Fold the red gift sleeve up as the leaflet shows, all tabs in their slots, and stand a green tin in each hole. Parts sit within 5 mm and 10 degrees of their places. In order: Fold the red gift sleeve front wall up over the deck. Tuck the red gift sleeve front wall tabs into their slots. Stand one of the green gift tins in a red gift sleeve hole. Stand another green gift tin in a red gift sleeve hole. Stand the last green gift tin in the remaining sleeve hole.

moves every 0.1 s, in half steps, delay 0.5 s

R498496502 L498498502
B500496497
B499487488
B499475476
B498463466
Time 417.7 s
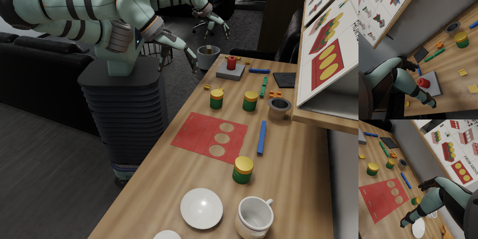C541 R494574388500600500600500492081t513490603i518589604m503590605e398530395 L539594497500600500400500508080t513510603i518411604m503410605e522560574

B497453457
B496445449
B495441445
B495439443
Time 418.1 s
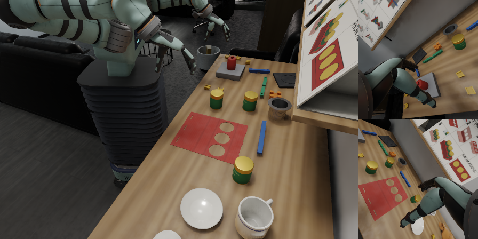C541 R491573385500600500599500489081t513490603i518589604m503590605e395530393 L538594492500600499401500510080t513510603i518411604m503410605e523560569

B495439444
B495443447
B496449453
L500496508 B497458461
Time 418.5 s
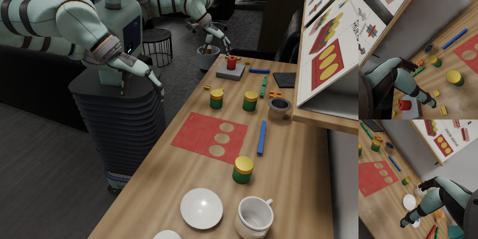C541 R469574353500600500597500476081t513490603i518589604m503590605e377530378 L531594453500600500403500524080t513510603i518411604m503410605e526559536

R502494510 B498468470
B499480482
B500493493
hold
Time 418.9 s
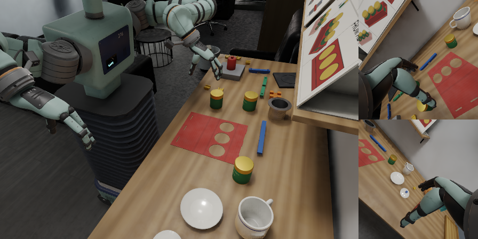C541 R436574321500600501591500460081t513490603i518589604m503590605e351530361 L515594409500600501408500540080t513510603i518411604m503410605e525559492

hold
hold
hold
hold
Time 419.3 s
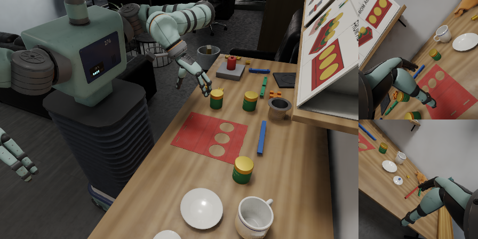C541 R420574308500600501588500453081t513490603i518589604m503590605e335530354 L505594390500600501412500547080t513510603i518411604m503410605e521560469

hold
hold
hold
Rm500499500
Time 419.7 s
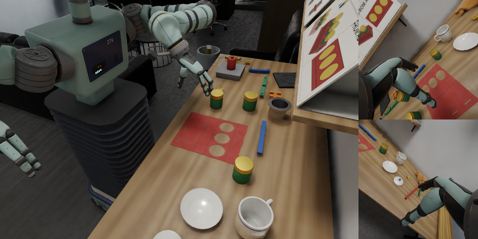C541 R421573310500600500588500453081t513490603i518589604m503590605e335530354 L506594392500600500412500547080t513510603i518411604m503410605e520560468

Ri498500500m500484499
Ri496500500m500463488
Ri496500500m501452468
Ri497500500m502463463
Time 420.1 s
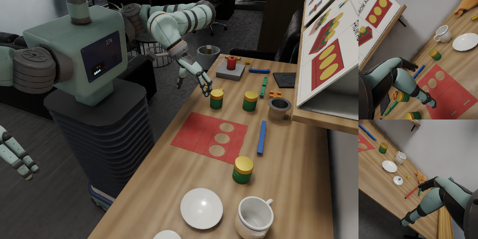C541 R421574309500600500588500453081t513490603i518589604m503590605e335530354 L505594391500600500412500547080t513510603i518411604m503410605e520560468

Rm502483472
hold
Rm500498494
Rm500500496
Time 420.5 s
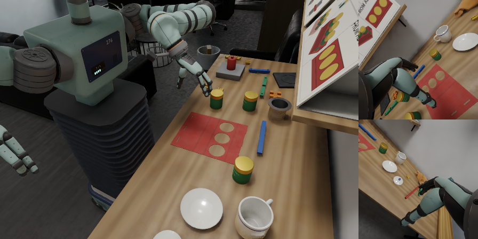C541 R420574309500600500588500453074t513490603i515589604m503563600e335530354 L505594391500600500412500547080t513510603i518411604m503410605e520559468

R519506513t500506501i500495501e507508480
R547520528t500509500i499490498e520508459
R572530539t500512495i500488494m500500499e537498446
R582536546500498500500t500513488i500488488 L500498502
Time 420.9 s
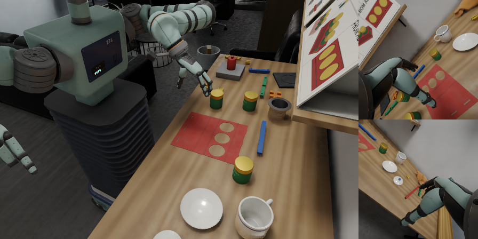C541 R421574310500600500588500453061t513490603i513589604m505537566e335530354 L505594391500600500412500547080t513510603i518411604m503410605e520560468

R587536550t500512495i500494500
R587536550t501515499i501486498m500500497
R587538550t500500497i500499496m500499500
R585538550500498498500t500504498i500494497m500500499
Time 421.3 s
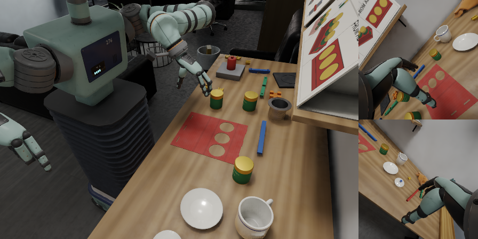C541 R426576312500600500588500453053t513494604i513583605m505537563e337531350 L505594391500600500412500547080t513510603i518411604m503410605e520560468

R586538548t500513496i501489497m500500498
R588538548t499496497i499504498m500500501
R587536550t500501500i500498498m500500501
R587536550498498498500t500495498i500499496m500500502
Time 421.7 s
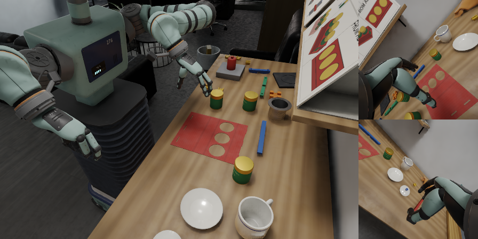C541 R447586323499600500588501453027t513512598i513567599m505537561e350532335 L505594391500600500412500547080t513510603i518411604m503410605e520559468

R587536550t500500496i500500497
R587538550t500495497i500507499 Lm500501500
R585538550t500494499i499509501 L516508501498498506500t500494501i500506501m500506500
R584538548500498498500 L544526498499496516500t500489501i500511501m500512500
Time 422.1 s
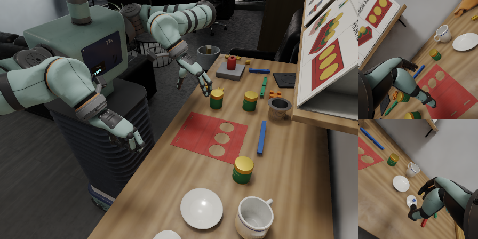C541 R466595333499600501589501454022t513515594i513564595m505536561e374552314 L505594391500600500412500547080t513510603i518411604m503410605e520559468

R586538548t500497501 L566542495497496522500t500489501i500512501m500512500
R586538548498498498500i500501500 L576550494495496526500t500488500i500511500m500512500
R586540548 L580552494495494526500t500489500i500511500m500512500
R584538548 L580552494495492526500t500488500i500511500m500512500
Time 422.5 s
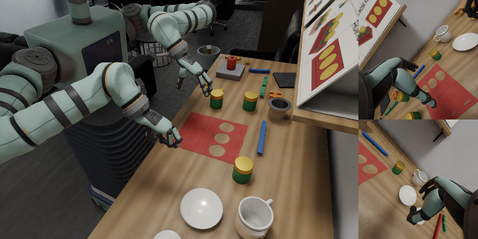C541 R486604344499600501589501455028t513512591i513567592m505537562e401568311 L506594391499600500412499547080t513510603i518411604m503411605e520559468

R584538546500498498500 L580552492495494526500t500498500i500501500m500501500
R584538546 L580552492495494526500t500487499i500507499m500503499
R584540546 L580554492495492526500t500499500i500503500m500503500
R584542544498498498500 L580554492495492526500t500496500i500505500m500505500
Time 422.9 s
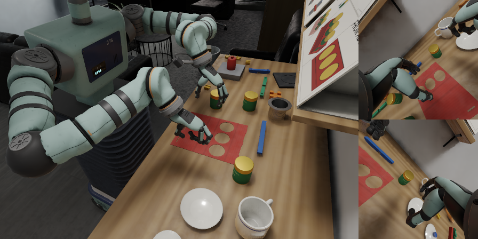C541 R506613354500600500590500456033t513508592i513571593m505537562e423577318 L520604389481598498412484544058t513497605i518426606m503425605e522571472

R568552535 L564560495495494520500t501491498i500507499m500504499
R543566524 L540568498497496512500t502476494i500516496m500508498
R521570511 L518566499498498504500t500501500i500499500m500501500
R504566502 L504556498m500499501
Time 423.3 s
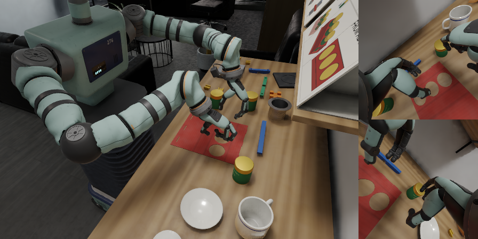C541 R525622364499600501590501456034t513508593i513571593m505537562e440584330 L538617387460592495415465540041t513486604i518434605m503432605e520581472

R498544498 L496536498
R496518498 L496514500
hold
hold
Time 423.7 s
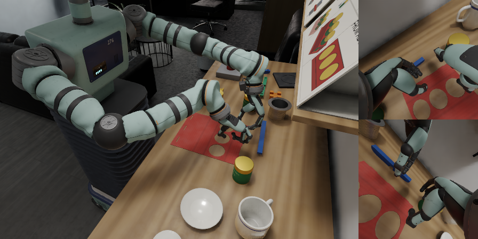C541 R539635372499600500590501457034t513508593i513571593m505537562e451590344 L550631386447584491420454538017t514472602i518445603m504439604e517586464

hold
L496496502
hold
R496494498
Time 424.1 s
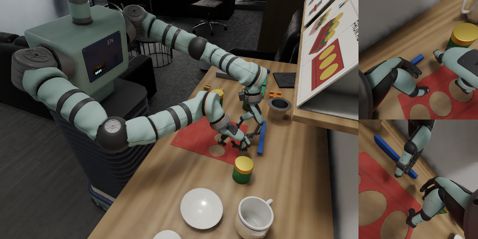C541 R539644371500600500590500457034t513508593i513571593m505537562e451595347 L550638386448585491420455538035t513484604i518437605m503437605e515590463

R496492498
hold
hold
hold
R494514500 L494508498
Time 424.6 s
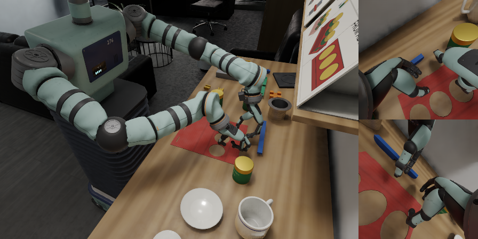C541 R539644371500600500590500457034t513508593i513571593m505537562e451595347 L550638386448585491419455538036t513485604i518437605m503437605e515590463

R490530500 L490520496498500502500
R492528500e498508504 L490514498
R496518500 L494502502500500500500
R498514500
R496514500
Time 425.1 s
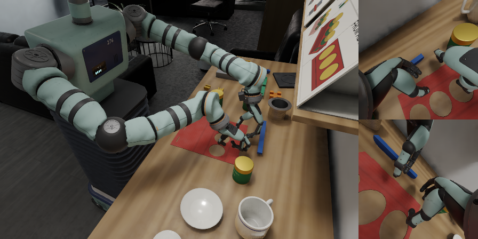C541 R539643371500600500590500457034t513508593i513571593m505537562e451595346 L550638386448585491419455538036t513485604i518437605m503437605e515590463

R498506502
hold
R498496500
hold
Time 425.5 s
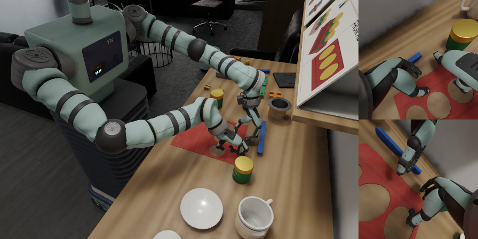C541 R538649371500600500590500457034t513508593i513571593m505537562e450597347 L549642385447584491420454539036t513485604i518437605m503437605e514592463

hold
hold
hold
L494494502
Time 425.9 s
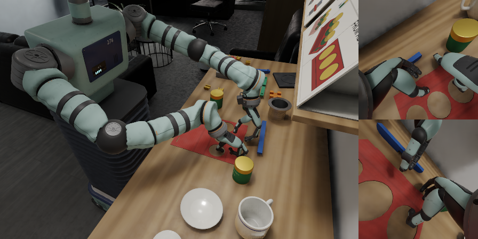C541 R538652371500600500590500457034t513508593i513571593m505537562e450598347 L549642385447585491420454538036t513485604i518437605m503437605e514592463

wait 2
R498500500
R498502500
hold
L498496500
Rt501500500
hold
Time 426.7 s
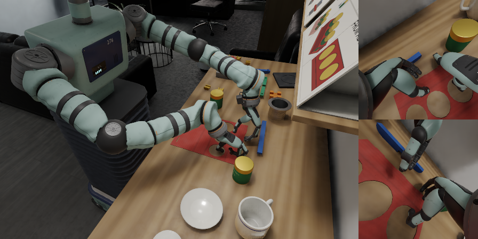C541 R538652371500600500590500457034t513508593i513571593m505537562e450598347 L549641385447585491420454538036t513485604i518437605m503437605e514592463

hold
Ri500500501
Rt500503499i500497499
Rt500505499i500495499
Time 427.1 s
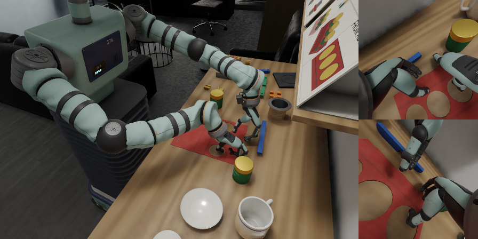C541 R538652371500600500590500457034t513508592i513571593m505537562e450598347 L549641385447585491420454539036t513485604i518437605m503437605e514592463

hold
Ri500496499
R496498502t500502499i500499499
Rt500505499i500496499m500500499
Rm500500497
R498494500
R498490500500500496500i501495499m500500497
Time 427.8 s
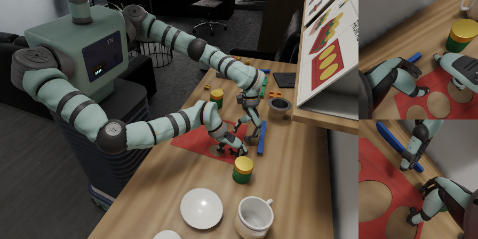C541 R538652371500600500590500457029t513511591i513568592m505537562e450598347 L549641385447585491420454539036t513485604i518437605m503437605e514592463

R496484500498500494500m500500497
R496482502496500494500
R496480502496500492500
R496480502498500492500m500500497
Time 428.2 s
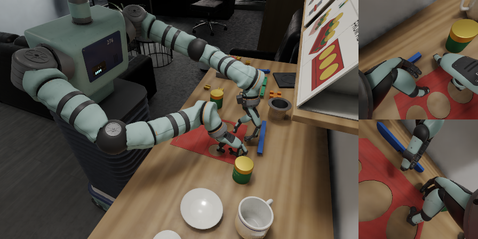C541 R538652371500600500590500457028t513512591i513568591m505537560e450598347 L549641385447585491420454539036t513485604i518437605m503437605e514592463

R496480500498500492500
R496480502496500492500 L496498502
R494480502496500492500 L490504504
R494480502496500492500 L486508509
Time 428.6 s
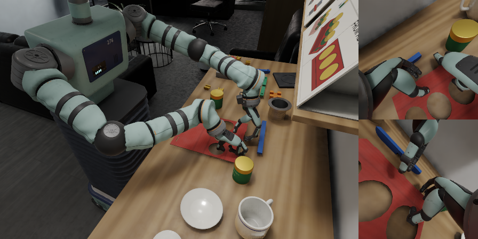C541 R538649371504600498590495457028t513512591i513568591m505537557e449598346 L549641385447585491420454539036t513485604i518437605m503437605e514592463

R494482502498500492500 L481502511
R496484502498500494500 L477496513
L477492511
L481492511
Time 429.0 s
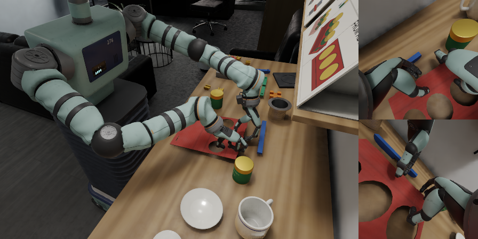C541 R537646371511599495590488457028t513512591i513568591m505537555e448598344 L549641385447585491420454539036t513485604i518437605m503437605e514592463

L488494507
hold
hold
hold
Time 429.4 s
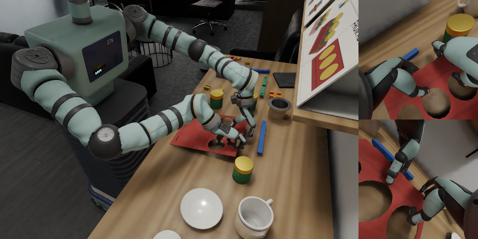C541 R537642371515599493589483457028t513512591i513568591m505537554e446598343 L545642387448585490420455538036t513485604i518437605m503437605e515595468

hold
Rt501502500i500497500 Li500501500
Rt501500500i500499500
Rt500499500i500501500
Rt499498500i500503501
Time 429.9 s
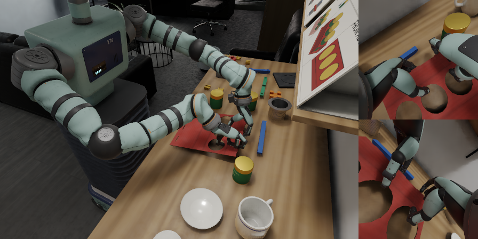C541 R537643371515599493589483457028t513512591i513568591m505537554e446598343 L543642388447585491420454538036t513485604i518436605m503437605e516595470

Rt499497501i500504502
Rt500497502i500504503
Rt500492507i500507507m500500503
Ri499505506m500500505
Rt500495505m500500505
Rm500500505
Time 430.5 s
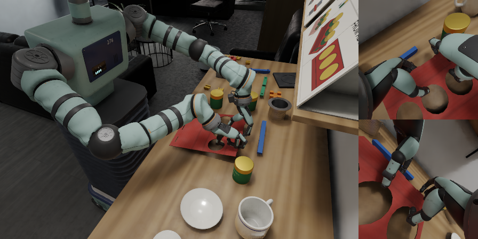C541 R537643371515599493589483457030t513511591i513569592m505537554e446598343 L543642388447585491420454539036t513485604i518437605m503437605e516595470

R492478502t500497504i500504505
R484446505502498500500t500492506i500509506e499476482
R472444505510494502500t501488504i501510503m500500501
R456468506522488505500i501507500
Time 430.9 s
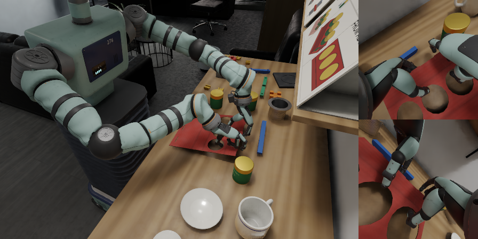C541 R537643371515599493589483457041t513504597i513577598m505537557e446598343 L543642388447585491420454539036t513485604i518437605m503437605e516595470

R446488505530484507500t500495499
R444496505532482508500
R446500505532482508500
R446500505532482508500
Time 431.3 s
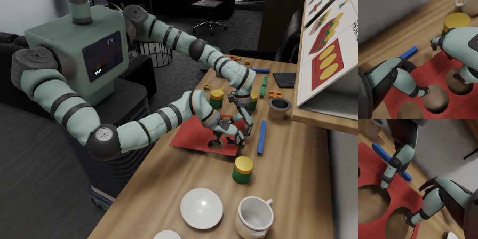C541 R536637372516599494589483458048t513499602i512582604m505536562e446595341 L543642388447584491420454539036t513485604i518437605m503437605e516595470

R446498507532480508500
R446500507532480508500
R446500507534482508500
R446500505534482508500
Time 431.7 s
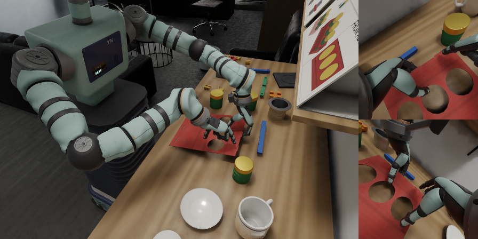C541 R525634374511598515594495466061t513490603i513589604m505536562e437595331 L543642388447585491420454539036t513485604i518437605m503437605e516595470

R446500507532482508500
R446500507532482508500
R446502507532482508500
R446500509534482508500
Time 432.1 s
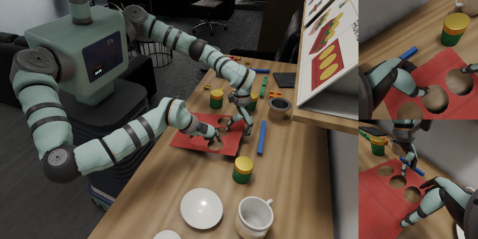C541 R513634376501592539598507480061t513489603i513589604m505536562e426596324 L543642388447585491420454539036t513485604i518437605m503437605e516595470

R446502509534482508500
R448502509532482508500
R450518508528484507500
R458544510520488505500
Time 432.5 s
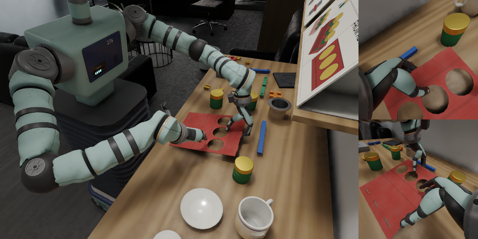C541 R503634377491582557599515494061t513489603i513589604m505536562e416597320 L543642388447585491420454538036t513485604i518437605m503437605e516595470

R470554509510494504500
R484546507
R494536504
R498530504
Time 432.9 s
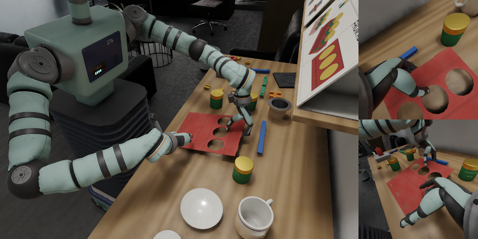C541 R489634380476562575597521514061t513489603i513589604m505536562e407602320 L543642388447585491420454538036t513485604i518437605m503437605e516595470

R500522502i499499500
Ri498500500
Ri493500499
hold
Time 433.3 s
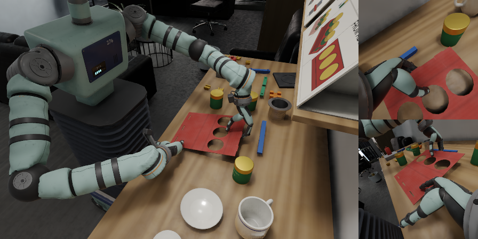C541 R483645381471554579595521521061t513489603i513589604m505536562e402609323 L543642388447585491420454538036t513485604i518437605m503437605e516595470

Ri491500499
Ri490500499
R496506504498498506500i489500499
Li500499500
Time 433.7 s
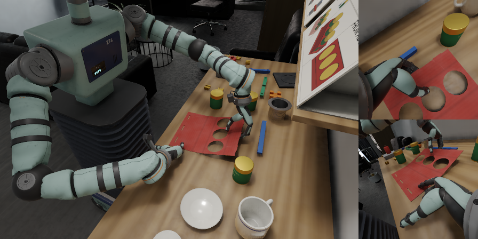C541 R483648381472554579596519521061t513489603i519589604m505536562e402612324 L542642388448585491420454538036t513485604i518436605m503437605e516595470

R498508504i489499498
Ri488499498
Ri488499498 Li500501500
Ri487497499
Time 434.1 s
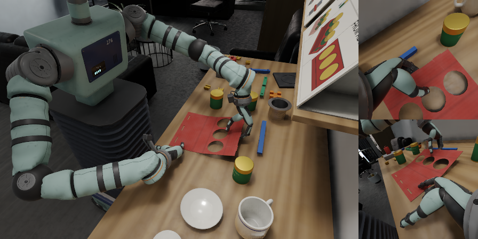C541 R483648381472554580596519521061t513489603i519588604m505536562e402612324 L543642388447585491420454538036t513485604i518436605m503437605e516595470

Ri488495499
Ri489494500
Ri489492501
Ri489490501
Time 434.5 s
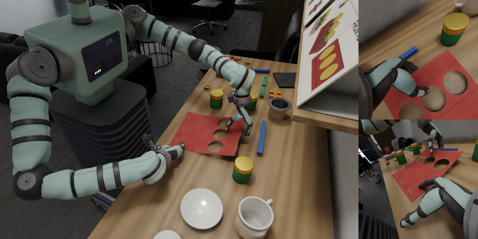C541 R483648381472554580596518521061t513489603i517589604m505536562e402612325 L543642388447585491420454538036t513485604i518435605m503437605e516595470

Ri489489501
Ri489488501 Li500501500
Ri489487501
Ri489486501
Ri489486501
Ri488486501
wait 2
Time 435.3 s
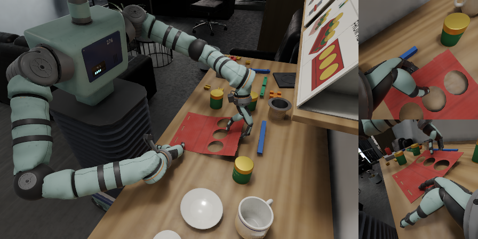C541 R483648381472554580596518521060t513489603i516587604m505536562e402612325 L543642388447585491420454539036t513485604i518436605m503437605e516595470

hold
Ri488486500
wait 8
L484474509502498498500
Ri488486500 L471450515502496498500
L461442518502496498500
L455438518502498498500
L445430521504500498500
L433426523506502500500
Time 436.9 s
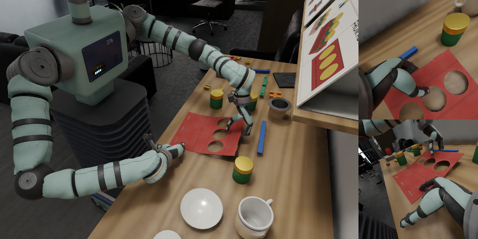C541 R484647382473554580596517522059t513489603i513586605m505536562e402612325 L543642389447585491420454539036t513485604i518437605m503437605e516595470

L421436528506504504500
L413450532508504508500e509468518
L410466534513502517500e507472514
L412482536513502527500e505478512
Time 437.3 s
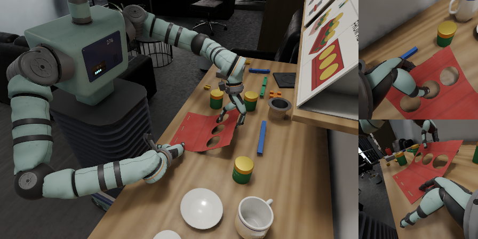C541 R484647382473553580596517522059t513489603i513585605m505536562e402612325 L535630392450586490417456536036t513485604i518436605m503437605e519591477

L419498532516502533500e502490510
L429510527516500535500i500499500e500502504
Ri489487500 L439522525516500535500e498516504
L451532520516502533500
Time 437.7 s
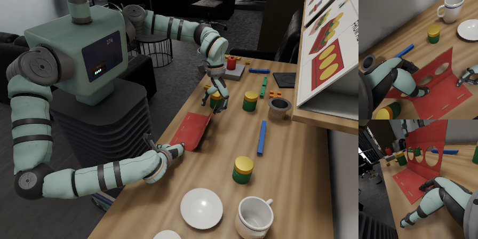C541 R484647382473554580596517522059t513489603i513585605m505536562e402612325 L518617399450586494418454535036t513485604i518437605m503436605e522583483

L476536507511502525500
L502538498505500514500
L518538491502500506500
L523536489
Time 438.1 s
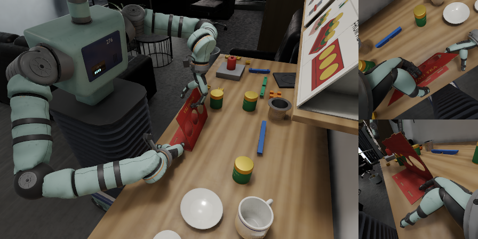C541 R484647382473554580596517522059t513489603i513585605m505536562e402612325 L500616407432573502430435529036t513485604i518437605m504436605e522581486

L516530493500500498500
L500524498498498494500
L478524507496498490500
L463530516493500486500e489532521
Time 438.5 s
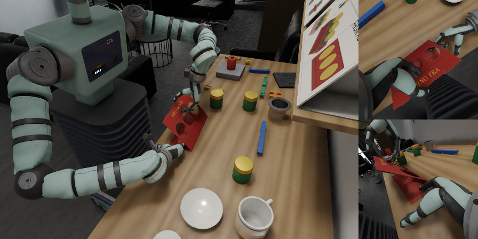C541 R484647382473554580596517522059t513489603i513585605m505536562e402612325 L494623409420559508444421524036t513485604i518436605m504437605e521586486

Ri489488500 L463534516493500484500e487536521
Ri490488500 L469534512493500484500
L482522507496500490500
L494506502498500496500t499499500
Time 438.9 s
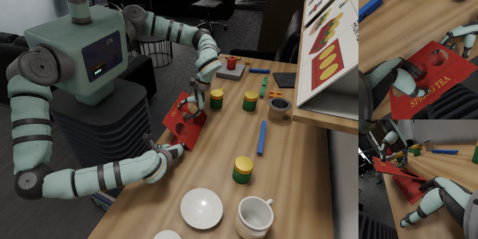C541 R484647382473553580596517522059t513489603i513584605m505536562e402612325 L497630408420560508443421524036t513486604i518436605m504437605e520590485

hold
hold
hold
hold
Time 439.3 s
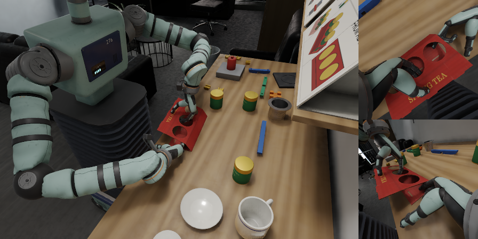C541 R484647382473553580596517522059t513489603i513584605m505536562e402612325 L490638411428569505435429528036t513485604i518436605m504437605e518597489

L500500498
hold
L500500500
hold
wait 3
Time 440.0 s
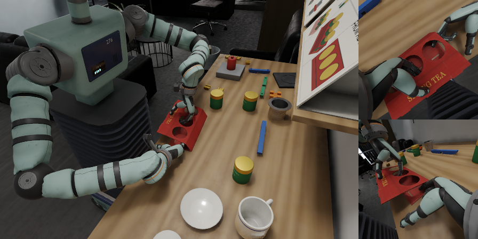C541 R484647382473553580596517522059t513489603i513584605m505536562e402612325 L490639411429570504434431528036t513485604i518436605m504437605e517598490

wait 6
Lt499499501
L498498500t500499500i500501500
L494496502t500492499i500505500m500502500
L492494502
L490492502t500493499i500505500m500503500
L492494502t500494499i500504499m500503499
Li500503499m500503499
L500498500m500503500
Li500501500
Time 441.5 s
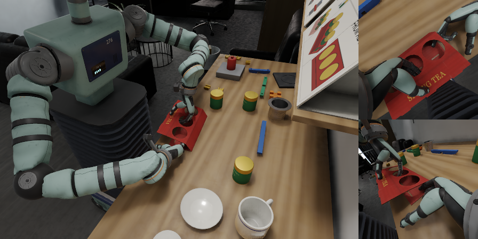C541 R484647382473553580596517522059t513489603i513584605m505536562e402612325 L489639411429570504434431528034t513483605i518437605m504437605e517598490

Lt500498500
hold
hold
Lt500496500i500502500m500502500
